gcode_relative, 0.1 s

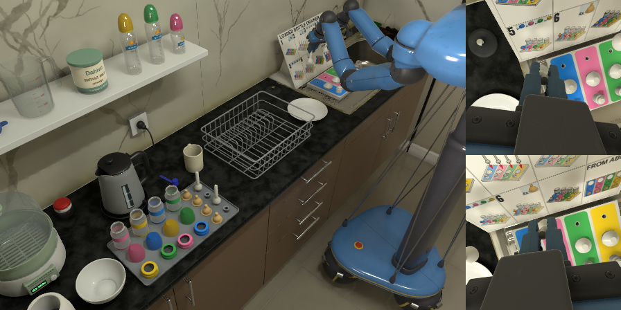R 781 -116 235, 47 7 -88, 13 -99 -1, 12. L 734 35 236, 47 -10 -88, -22 -97 0, 12. Base. Camera -608 1347 1152, 64 -40 -66, -54 -84 -1

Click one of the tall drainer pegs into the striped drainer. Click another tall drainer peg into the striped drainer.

T1 G91 G1 X0.0 Y0.0 Z0.0 A0.0 B0.0 C0.0 S0.0
T2 G91 G1 X0.0 Y0.0 Z0.0 A0.0 B0.0 C0.0 S0.1
M100 (base) 0.7 -12.6 -1.1
